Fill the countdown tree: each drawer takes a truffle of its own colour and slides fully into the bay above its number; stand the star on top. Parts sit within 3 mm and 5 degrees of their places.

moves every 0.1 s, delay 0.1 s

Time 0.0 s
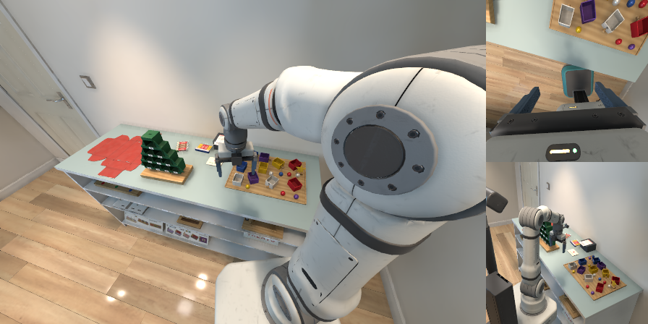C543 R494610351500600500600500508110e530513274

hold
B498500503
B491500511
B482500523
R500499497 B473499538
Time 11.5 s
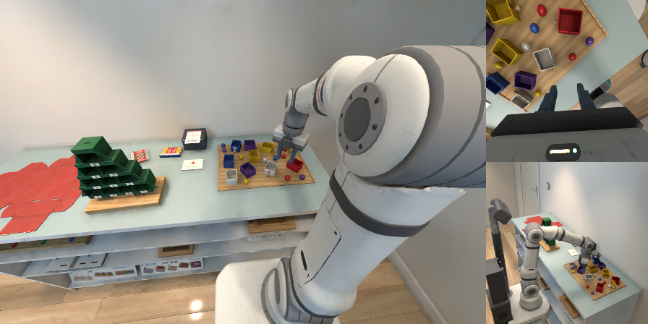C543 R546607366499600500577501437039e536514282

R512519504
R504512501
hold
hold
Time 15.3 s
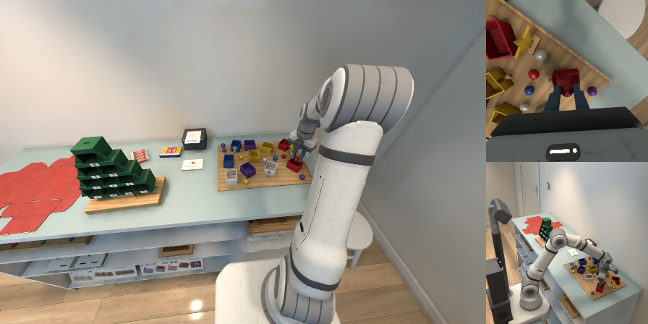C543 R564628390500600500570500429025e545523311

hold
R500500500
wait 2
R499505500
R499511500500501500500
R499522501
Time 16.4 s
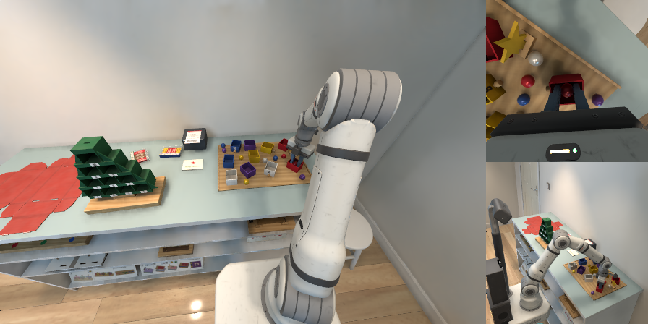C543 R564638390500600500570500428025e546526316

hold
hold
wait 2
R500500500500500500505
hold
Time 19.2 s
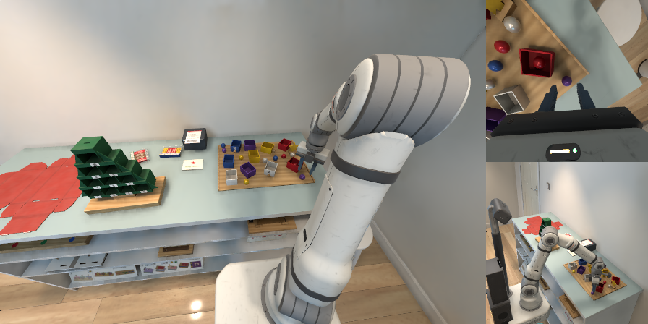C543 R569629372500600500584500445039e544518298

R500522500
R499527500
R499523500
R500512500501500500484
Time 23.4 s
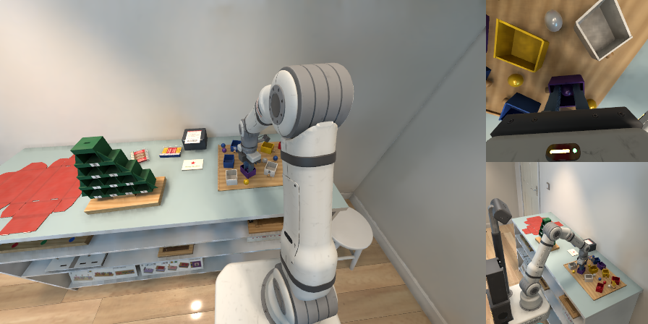C543 R507639382500600500556500417024e523523310

R500500500
hold
hold
R500500500500500500510
R500500500500500500506
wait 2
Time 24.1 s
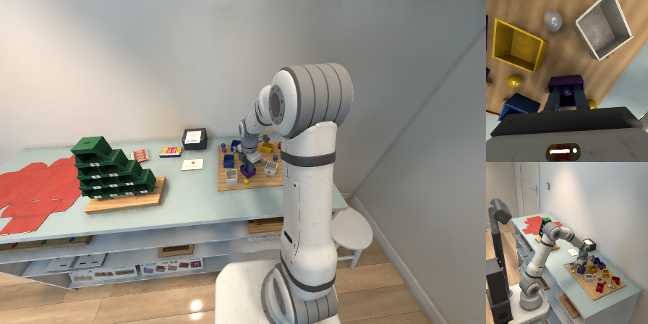C543 R507639382500600500556500417031e523523310

R500496500
R500490500
R498480497
R496469494500498500500
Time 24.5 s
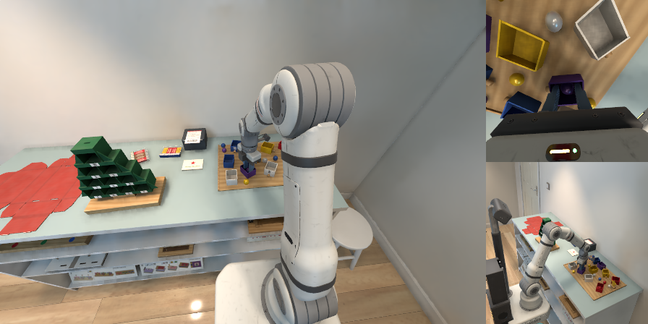C543 R506635381500600500556500417030e524522307

R492469485500494500500
R489480473499489500500
R492494466499487500509
R500502467500487500500
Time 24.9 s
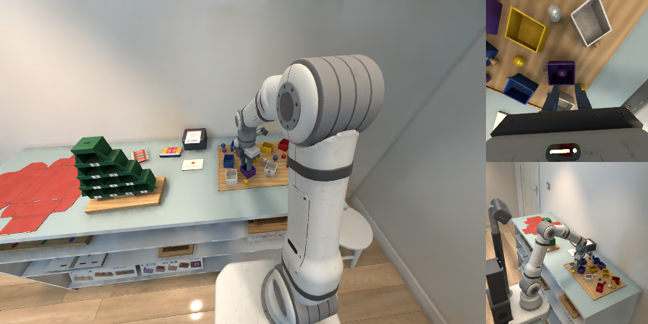C543 R503627372500600500566500425032e525518297

R506505476500491500500
R505505487499495500500
R502503495
hold
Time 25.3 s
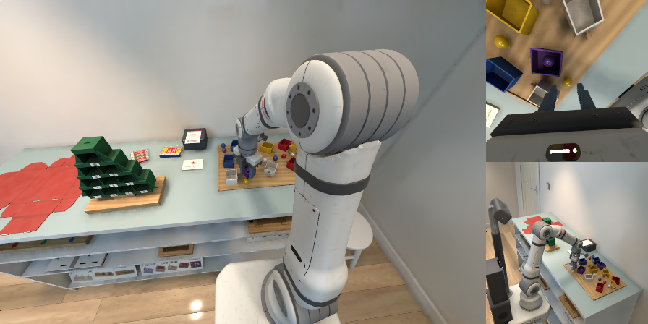C543 R504628366500600499573500431039e526516292

hold
hold
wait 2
R500505500
R500512500
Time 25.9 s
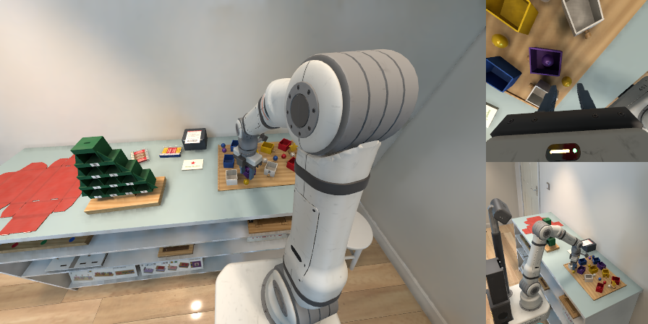C543 R504628366500600499572499431039e526516293

R499522500
R499527499501500500500
R499523499
R499513499501500500483
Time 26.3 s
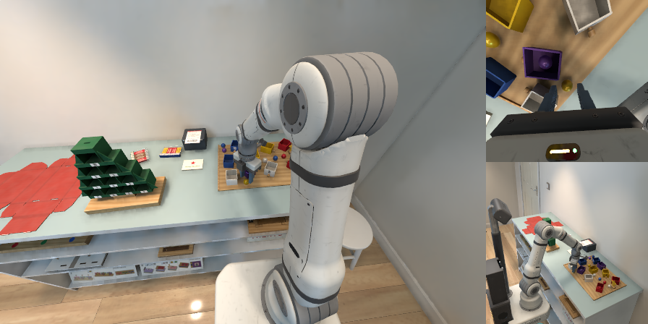C543 R504637365500600500572500431039e524518298

hold
R500500500
hold
hold
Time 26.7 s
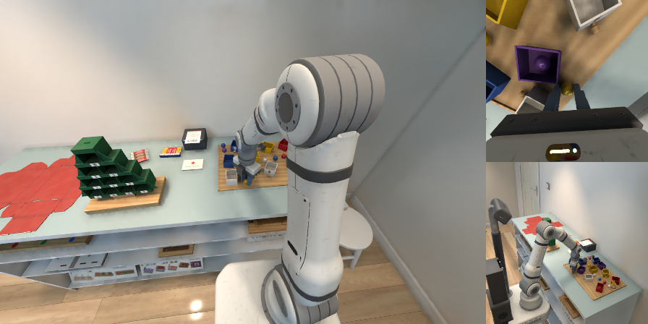C543 R504639365500600500572500431025e524518298

hold
R500500500500500500497
R500500500500500500497
R500500500500500500497
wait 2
R500493499
R500484500
R502470502500499500500
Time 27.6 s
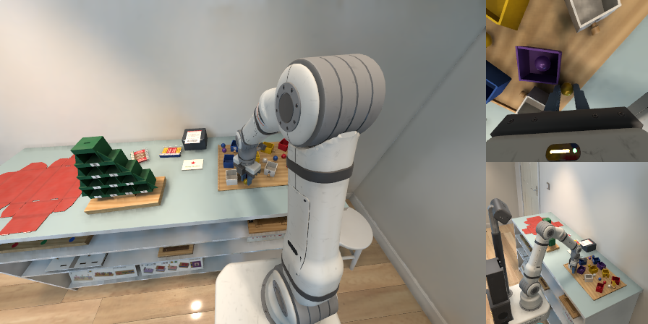C543 R504638365500600500572500431025e525517296

R505460508
R513459524500496500500
R521466540500494500500
R528479555499491500500
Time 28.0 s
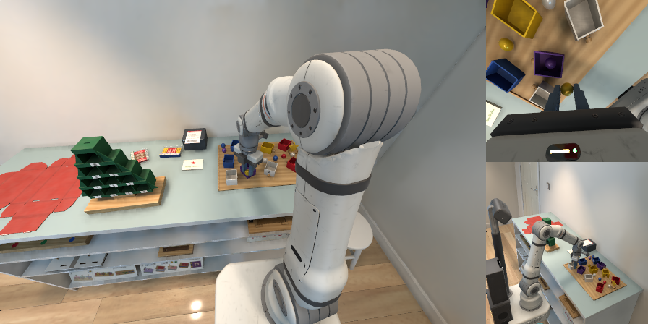C543 R507623372500600501575500434025e527517295

R532487562499489500500
R534495565500487500500
R535501565501487500500
R534507564501490500500
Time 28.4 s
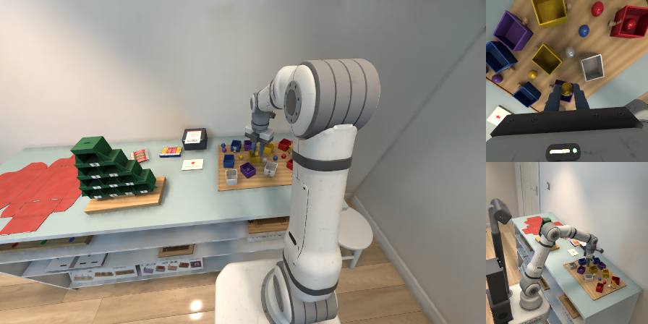C543 R520618396500600499584500446025e530524313

R533512562500493500500
R528515553500495499500
R522516541501497499500
R512515524
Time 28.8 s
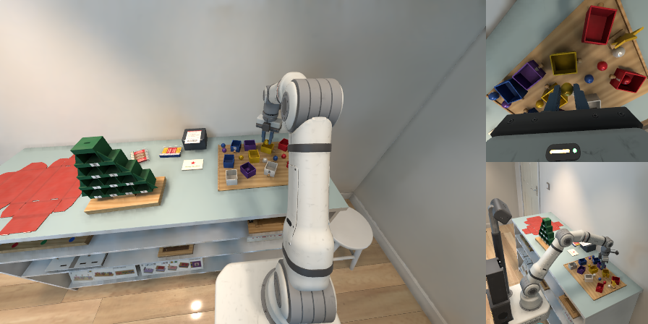C543 R533623418500600499589500454025e533536331

R505515510
R500510502
hold
R500500500
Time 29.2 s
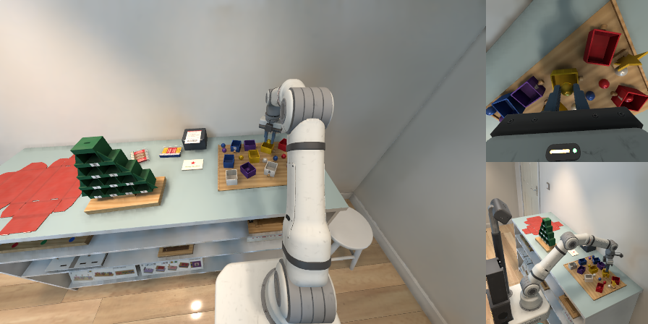C543 R535628423500600500589500455025e534539334

R500500500
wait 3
R499505501500499500500
R498511502
R498522502
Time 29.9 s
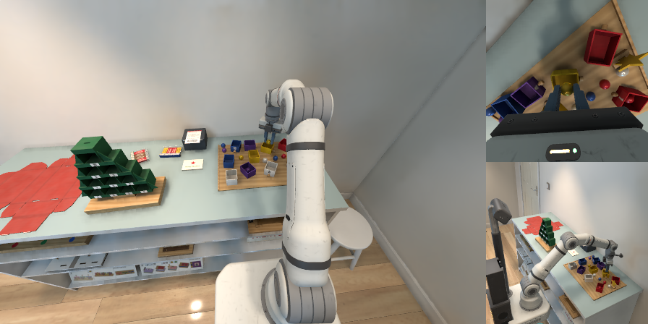C543 R535629423500600500590500455025e534540335

R499527501
R500524500
R500514500
R500505500
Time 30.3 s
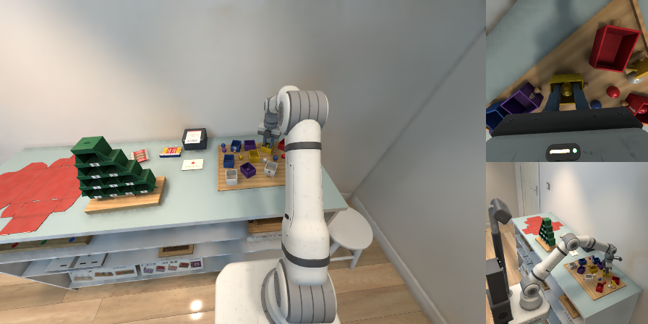C543 R534638423500600500590500456025e534542338

R500501500
hold
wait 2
R500500500500500500505
hold
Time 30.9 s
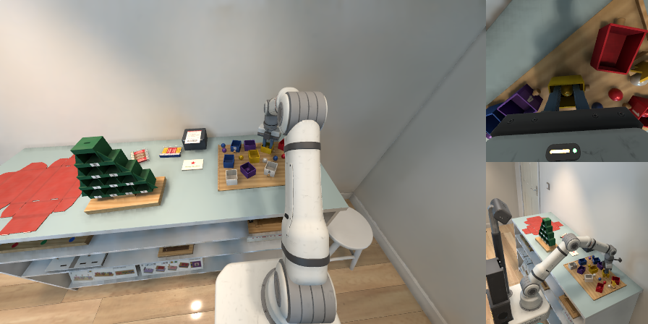C543 R534639423500600500590500456025e534542338

hold
hold
R500496499
R500490499
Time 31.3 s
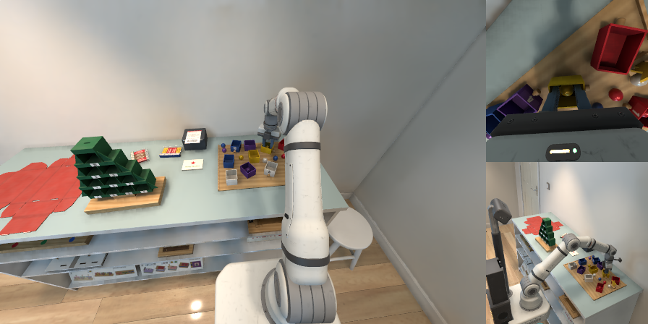C543 R534639423500600500590500456030e534542338

R500478499
R501465499500499500500
R509459494500495500500
R523464484500488500500
